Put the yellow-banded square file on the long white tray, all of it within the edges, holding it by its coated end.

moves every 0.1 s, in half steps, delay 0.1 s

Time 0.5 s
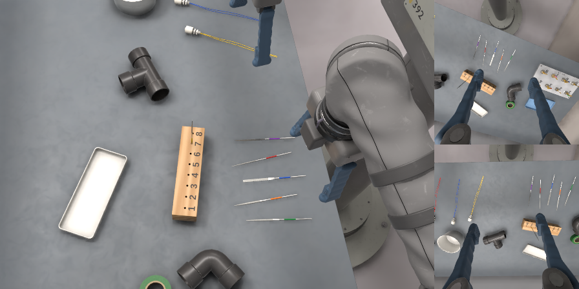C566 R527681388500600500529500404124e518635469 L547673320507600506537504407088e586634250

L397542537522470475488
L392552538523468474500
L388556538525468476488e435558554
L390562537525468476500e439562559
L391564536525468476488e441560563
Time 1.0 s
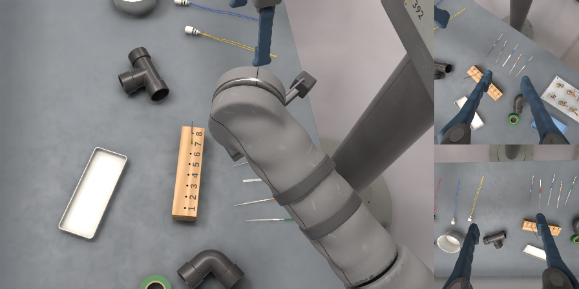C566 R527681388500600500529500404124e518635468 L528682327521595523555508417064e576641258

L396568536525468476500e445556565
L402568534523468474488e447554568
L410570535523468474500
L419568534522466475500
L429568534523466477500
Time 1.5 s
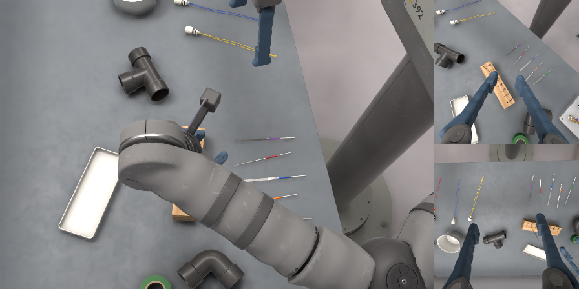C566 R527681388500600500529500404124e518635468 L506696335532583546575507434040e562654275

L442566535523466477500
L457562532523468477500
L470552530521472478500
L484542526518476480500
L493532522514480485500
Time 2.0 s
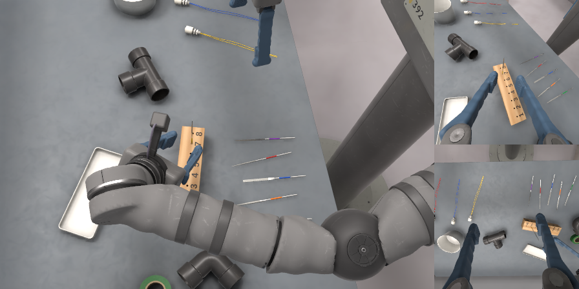C566 R527681388500600500529500404124e518635468 L497708342533569565588502452040e558663286

L497522514510486490500
hold
hold
L501502502500498500500
hold
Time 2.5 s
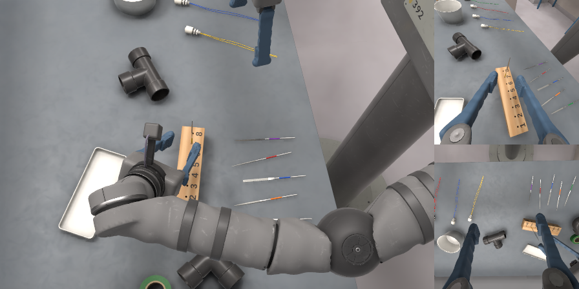C566 R527681388500600500529500404124e518635469 L497711343532564570591500458040e559667286

L500500500
hold
L499500503
L507508517
L516514533500500500491
L521516544
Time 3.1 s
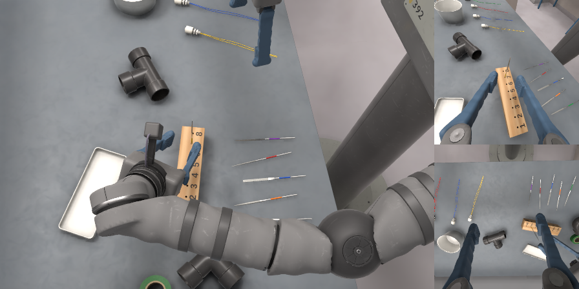C566 R527681388500600500529500404124e518635469 L497712345532564570591500458040e559669286

L522512546500500500482
L518508541
L514504531
L508502519
hold
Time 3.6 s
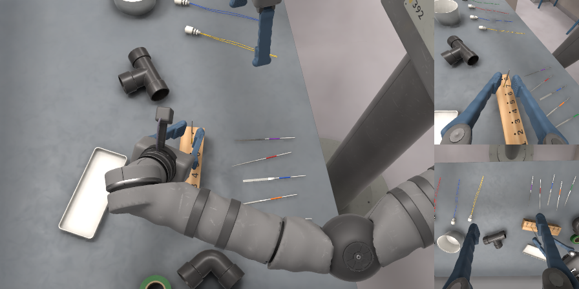C566 R527681388500600500529500404124e518635469 L501714353532565569591500458022e561673285

hold
L501500502502500499478
hold
hold
hold
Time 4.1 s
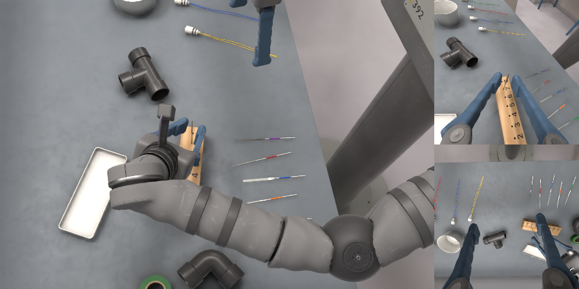C566 R527681388500600500529500404124e518635469 L502714353532564570591500458017e561673286

hold
hold
hold
hold
L500480500
L500458500498500501500
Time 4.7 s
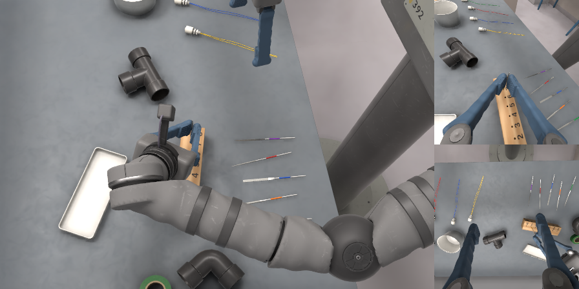C566 R527681388500600500529500404124e518635469 L502714353532564570591500458001e561673286

L497438499493500505500e498476489
L497436499486498507500
L491450497477498513500
L483468493466498518500
L472484488460498523500
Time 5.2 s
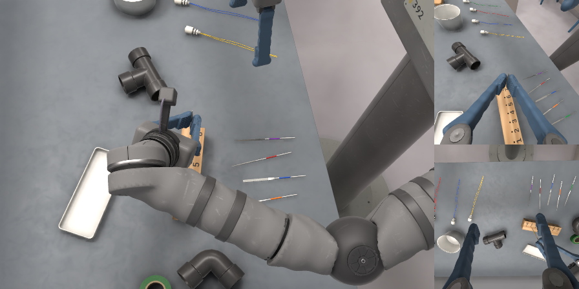C566 R527681388500600500529500404124e518635469 L501703353528571564591501459001e560667283

L464494483457496525500
L455500480457496525500
L446504479457496525500
L440506476457496525500
L434510475458496527500
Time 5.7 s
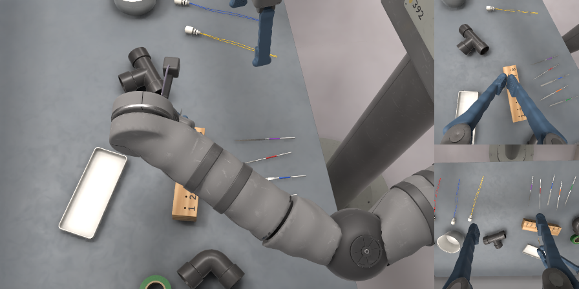C566 R527681388500600500529500404124e518635469 L494702350515589543592504460001e557659285

L429516471456496528500
L426520471456496528500
L425526469455496526500e477480548
L425528469455496526500
L425534469457496525500
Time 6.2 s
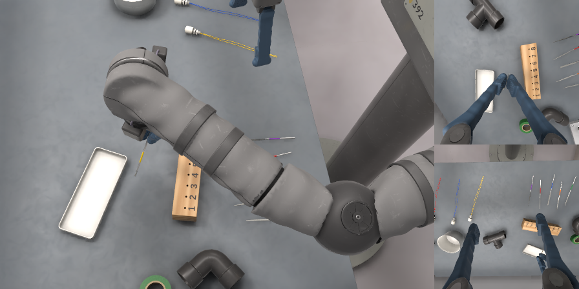C566 R527681388500600500529500404124e518635468 L478706344495599512591509461001e552651294

L426538471456496528500
L429544471456496528500e483488556
L433548473456496528500e482484559
L437552476456496528500e484484565
L445558477458496527500e486494571
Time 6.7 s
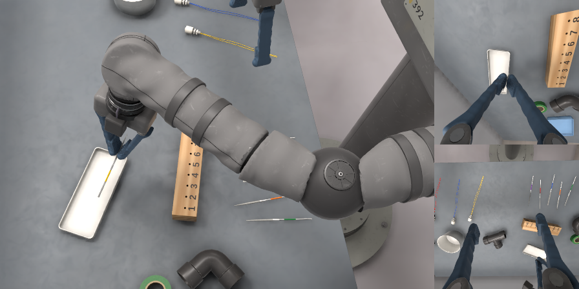C566 R527681388500600500529500404124e518635468 L464715338477596481591513460001e548648307

L453562481461496524500e488508571
L463566485466498521500e492522569
L473570489476498514500e495530559
L484568494
L491550497
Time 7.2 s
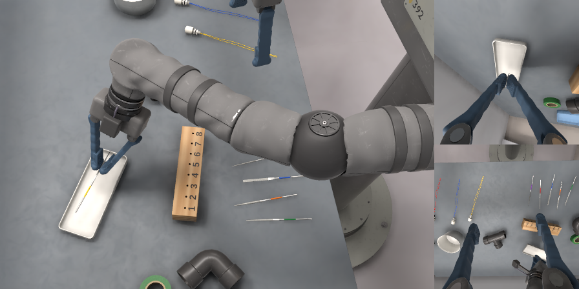C566 R527681388500600500529500404124e518635468 L455727335465584458589517458001e546652320

L497528499
hold
hold
hold
L499510498
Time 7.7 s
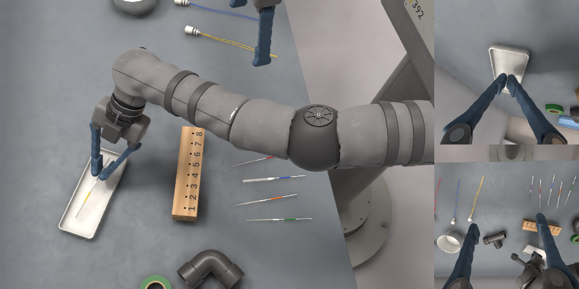C566 R527681388500600500529500404124e518635469 L454732335464583458589517458001e547654321

L498518497
L498526497
L499526498
L502522499
L500518500
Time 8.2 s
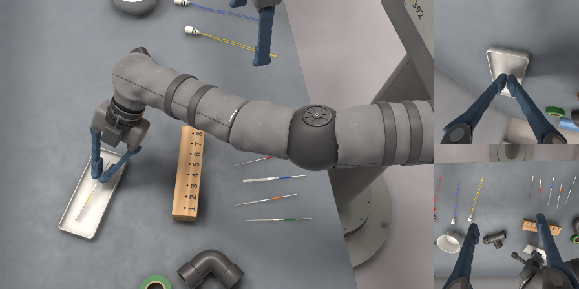C566 R527681388500600500529500404124e518635469 L454736334465583458589517458001e547657323

hold
hold
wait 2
L500500500500500500510
L500500500500500500507
hold
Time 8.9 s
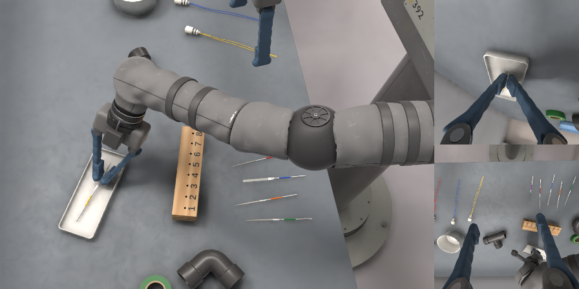C566 R527681388500600500529500404124e518635469 L454738334464583457589517458001e547658323

hold
hold
hold
L500494500
L500478500
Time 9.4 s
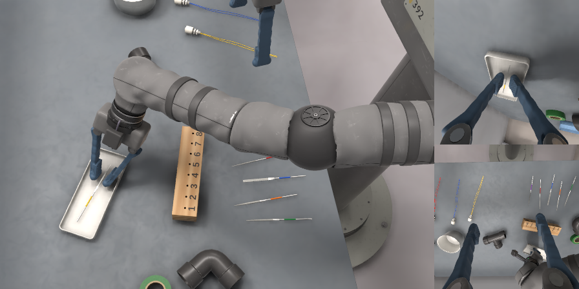C566 R527681388500600500529500404124e518635469 L454738334464583458589517458013e547658323

L500452500
L500424500
L500402500500500500540
L502390499500500500540
L502396499500500500540
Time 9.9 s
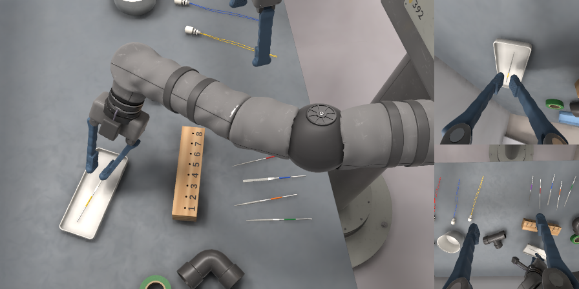C566 R527681388500600500529500404124e518635469 L454723334464583458589517458013e546648319

L500412500500500500540
L500440500500500500540
L500468500502500499540
L500488500500500500527
hold
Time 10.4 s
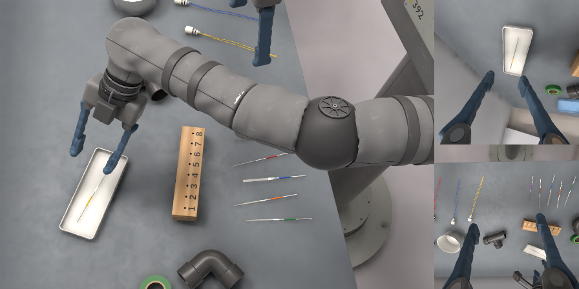C566 R527681388500600500529500404124e518635469 L454711334464583458589518458074e546640316

hold
hold
hold
hold
hold
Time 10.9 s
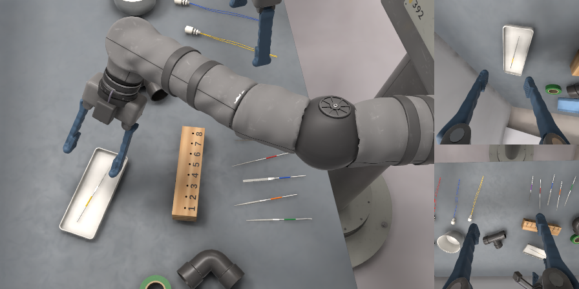C566 R527681388500600500529500404124e518635469 L454711334463583458589518458080e546640317

hold
hold
hold
hold
hold
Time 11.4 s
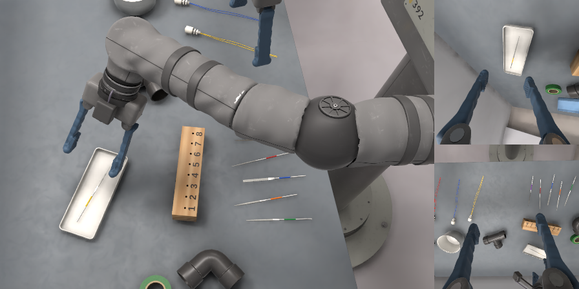C566 R527681388500600500529500404124e518635469 L454711334463583458589518458080e546640317

done
